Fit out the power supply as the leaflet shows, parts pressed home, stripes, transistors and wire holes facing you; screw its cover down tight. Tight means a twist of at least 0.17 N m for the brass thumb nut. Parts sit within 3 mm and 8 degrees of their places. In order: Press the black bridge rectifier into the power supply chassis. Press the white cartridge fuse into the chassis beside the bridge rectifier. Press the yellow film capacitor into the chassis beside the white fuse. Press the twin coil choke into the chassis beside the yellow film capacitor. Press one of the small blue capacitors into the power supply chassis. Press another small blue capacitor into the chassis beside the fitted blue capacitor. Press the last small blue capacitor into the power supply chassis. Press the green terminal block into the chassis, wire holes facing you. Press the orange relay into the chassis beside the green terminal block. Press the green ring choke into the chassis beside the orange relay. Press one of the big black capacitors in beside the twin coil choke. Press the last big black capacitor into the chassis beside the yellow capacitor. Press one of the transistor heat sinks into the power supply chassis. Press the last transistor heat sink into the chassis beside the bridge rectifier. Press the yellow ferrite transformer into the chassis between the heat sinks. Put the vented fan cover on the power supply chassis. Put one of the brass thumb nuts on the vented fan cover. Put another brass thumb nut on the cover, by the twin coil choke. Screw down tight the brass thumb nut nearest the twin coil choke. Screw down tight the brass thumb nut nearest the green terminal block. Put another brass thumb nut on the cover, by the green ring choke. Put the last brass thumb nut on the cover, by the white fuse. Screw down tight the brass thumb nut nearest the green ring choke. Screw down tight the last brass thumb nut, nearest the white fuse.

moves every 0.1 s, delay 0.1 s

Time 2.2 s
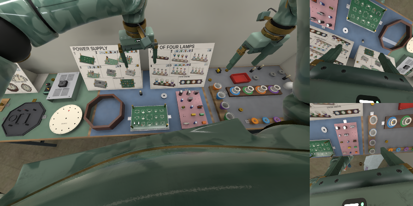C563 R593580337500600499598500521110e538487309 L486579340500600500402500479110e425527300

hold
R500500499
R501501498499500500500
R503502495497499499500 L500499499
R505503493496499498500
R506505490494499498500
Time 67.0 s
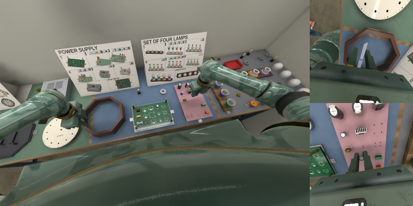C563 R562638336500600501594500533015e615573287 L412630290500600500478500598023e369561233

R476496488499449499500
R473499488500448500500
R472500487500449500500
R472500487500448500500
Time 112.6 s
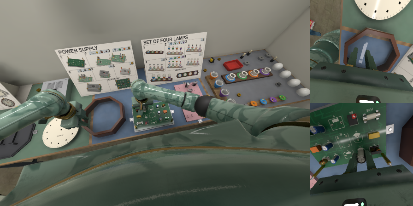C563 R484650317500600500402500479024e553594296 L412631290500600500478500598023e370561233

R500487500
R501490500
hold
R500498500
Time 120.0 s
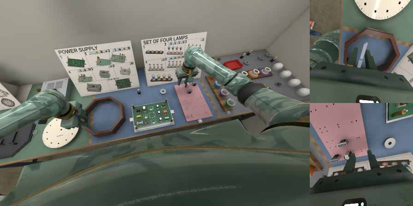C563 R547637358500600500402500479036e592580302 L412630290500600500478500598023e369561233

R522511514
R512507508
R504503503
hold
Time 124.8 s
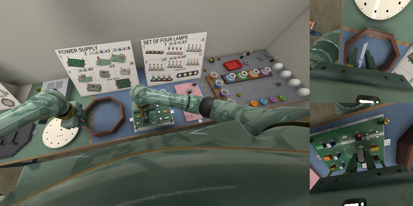C563 R486646307500600500402500479024e557595295 L412630290500600500478500598023e369561233

R500509499
R500507500
R501507500
R501507500
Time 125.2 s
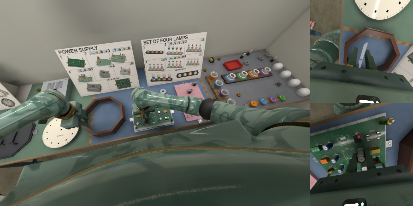C563 R486650307500600501402500479024e558596294 L412630290500600500478500598023e369561233

R501509500
R501509500
R501504500
R501502500
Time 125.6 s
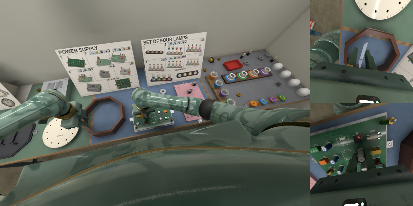C563 R486651307500600500402500479024e557597294 L412630290500600500478500598023e369561234

R501501500
hold
hold
R501501500500500500510
R501501500500500500505
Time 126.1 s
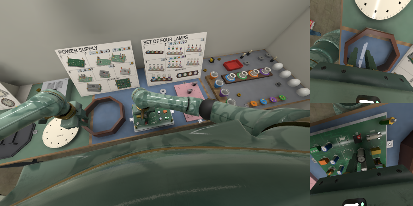C563 R486651307500600500402500479024e558597294 L412630290500600500478500598023e369561233

hold
R500499499
hold
hold
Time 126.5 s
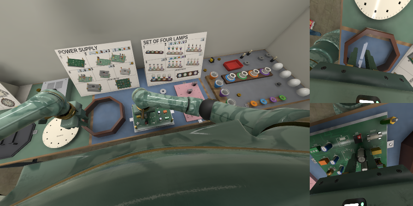C563 R486651307500600500402500479029e558597294 L412630290500600500478500598023e369561233

R500491500
R500477500
R505467503500506500500
R512465508500516499500e509492511
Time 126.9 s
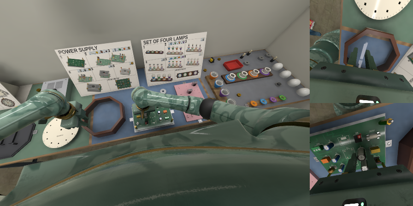C563 R486647307499600500402500479029e558596295 L412630290500600500478500598023e369561233

R522473513500529499514e517493509
R530486518499540500500e525495505
R536496521499548500500e530496501
R537500522499550500500e530496499
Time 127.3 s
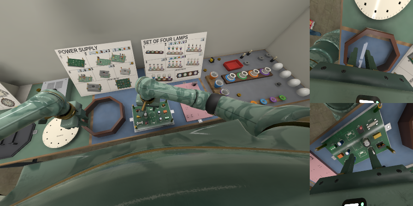C563 R494636312500600501401499516043e565593299 L412630290500600500478500598023e370561233

R537500522500550500500e530495498
R537500522500550499500e529494498
R537500522499550499500e527494497
R537500522499550500500
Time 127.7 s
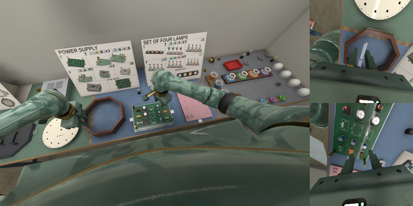C563 R509636321500600500437500578043e577591298 L412630290500600500478500598023e369561233

R537501522500550500500
R537501522500550500500
R537500521500550500500e522493495
R537499522500550500500e520493494
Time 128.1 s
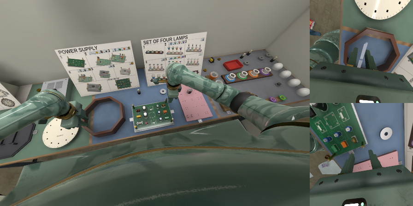C563 R525637330500600500504500600043e588588296 L412630290500600500478500598023e369561233

R537500522500550500500e518493495
R537500522500550500500e517492496
R537501522500550500500e516492496
R536501522500549500500e513493497
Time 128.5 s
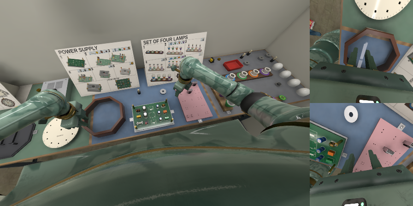C563 R540637340500600500570500571043e596585294 L412631290500600500478500598023e369561233

R536506521500541500500
R534512520500524500500
R529514517500510500500
R521512512
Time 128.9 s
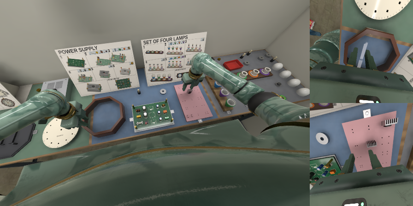C563 R555640349500600500597500523043e601583293 L412630290500600500478500598023e369561233

R513508507
hold
hold
hold
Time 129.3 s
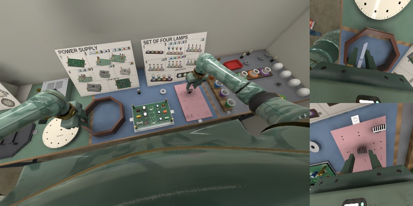C563 R561643352500600499598500521043e601583293 L412630290500600500478500598023e369561233

R500500500
R500501500
R501505500
R502510499500499500500
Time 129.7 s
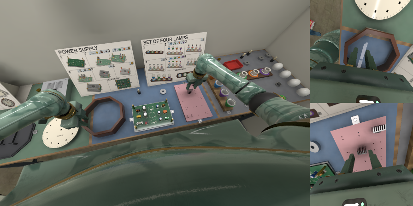C563 R561644352500600500598500521043e601583292 L412630290500600500478500598023e369561233

R502516499
R501519499
R500517500
R500512500501500500477
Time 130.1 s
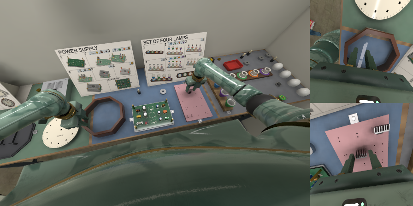C563 R562651352500600499598500522043e600585292 L412630290500600500478500598023e369561233

R500506500
hold
R500501499
R500500499
R500494499
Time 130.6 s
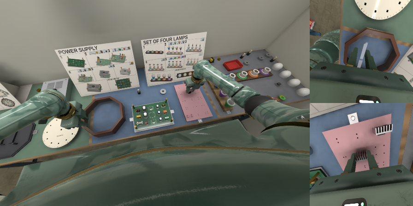C563 R562653352500600500598500522031e599586291 L412630290500600500478500598023e369561233

R500486499
R500475500
R498466499
R488459495
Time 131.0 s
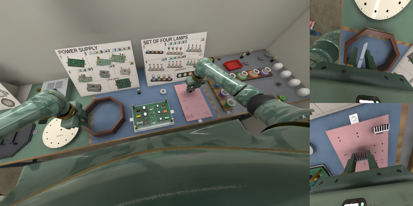C563 R562647352500600501598500522031e601584291 L412630290500600500478500598023e369561233

R476458489
R461472482
R450488477e480507510
R444498474499500500500e472513509
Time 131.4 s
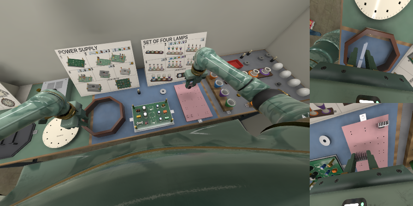C563 R552632348500600501598500522031e602580295 L412630290500600500478500598023e369561233

R442500473e469513510
R443500474e467512510
R443500474e464511510
R443500474e461510509
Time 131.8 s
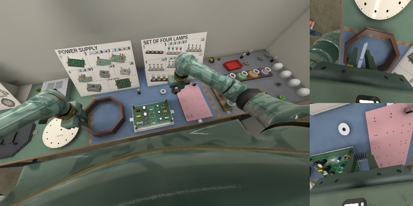C563 R529632337500600500598499522031e590585299 L412631290500600500478500598023e369561233

R443500474e458509508
R443501474e456508506
R447503475e457507502
R461515481e466510494
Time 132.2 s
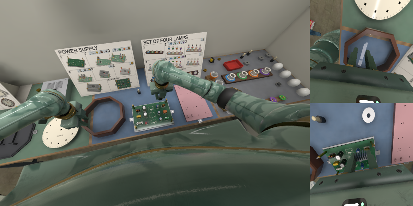C563 R506632326500600500598499522031e572589302 L412630290500600500478500598023e369561233

R477526489e479513487
R491527495
R498520499
R501511500
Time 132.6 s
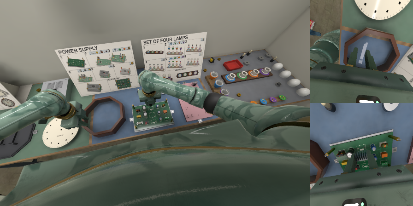C563 R494641321500600500598500522031e562593298 L412631290500600500478500598023e370561233

hold
hold
hold
R500505500
R500511500500501500500
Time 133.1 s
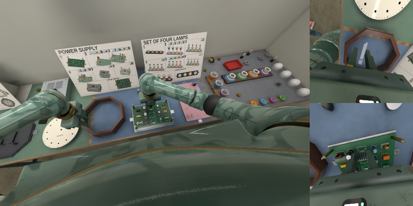C563 R494644321500600501598500522031e562594297 L412630290500600500478500598023e369561233

R501514500
R501513500
R501511500
R500508500
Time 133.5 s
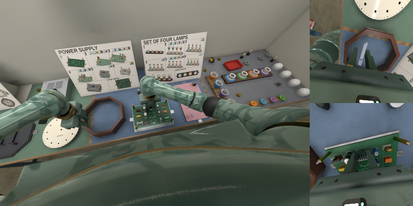C563 R494649321500600500598500521031e562595296 L412630290500600500478500598023e369561233

R500506500
R500507499
R500509500
R500511500
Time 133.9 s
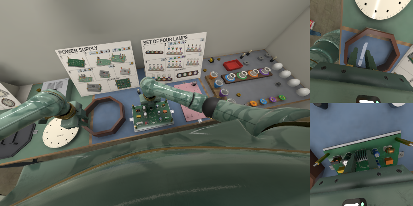C563 R494650322500600501598500521031e561596296 L412630290500600500478500598023e369561234

R500509499
R500505499
hold
hold
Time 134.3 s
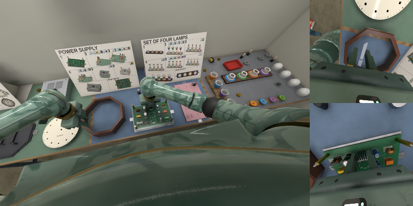C563 R494651322500600501598500521031e561596296 L412631290500600500478500598023e369561233

hold
hold
R500501499
R500498498
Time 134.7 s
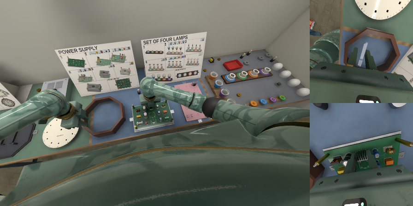C563 R494651322500600501598500521031e561596296 L412630290500600500478500598023e369561233

R500493498
R500487499
R500487500
R500490501
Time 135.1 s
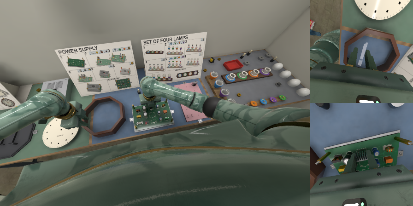C563 R494648321500600501598500521031e562595296 L412630290500600500478500598023e369561233

hold
R500498500
hold
hold
R500503499502500500500
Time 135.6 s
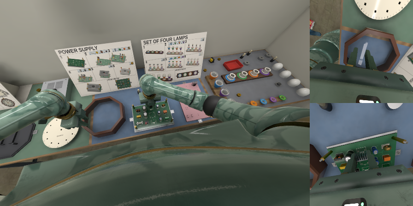C563 R494646321500600501598500521031e562594297 L412630290500600500478500598023e369561233

R500507499503500501500
R500510499503500501500
R500510500
R500509500
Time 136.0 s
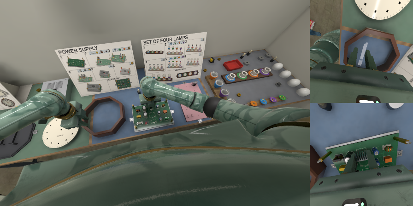C563 R494648321499600503598500521031e562595295 L412630290500600500478500598023e369561233

R500507500
R501506500
R501506499
R501509499
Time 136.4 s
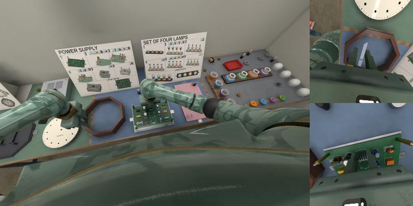C563 R494651321499600504598500521031e562596295 L412630290500600500478500598023e369561233

R501511499
hold
hold
R501507499
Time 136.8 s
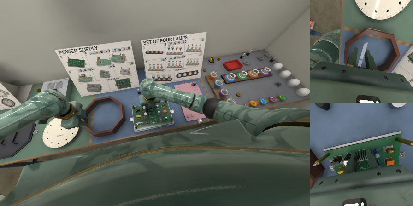C563 R494651322499600504598500521032e562596295 L412631290500600500478500598023e369561234

R501505499
R501504499
hold
hold
R501507499
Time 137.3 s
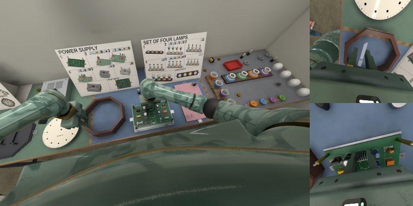C563 R494651321499600504598500521031e562596295 L412630290500600500478500598023e369561233

R501510499
R501512499
R501513499
R501513499499501500500
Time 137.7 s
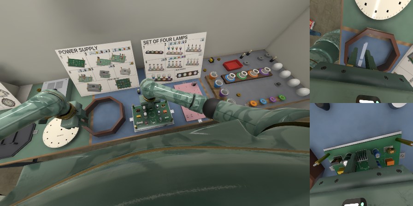C563 R493651322499600504598500521031e562596295 L412630290500600500478500598023e369561234

hold
R501508499
R501504499
hold
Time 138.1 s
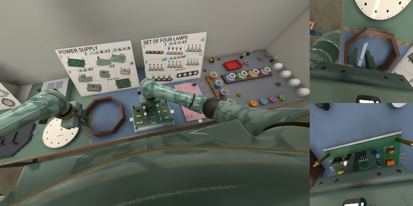C563 R494651322499600504598500521031e562596295 L412631290500600500478500598023e369561234

hold
hold
hold
R501501499
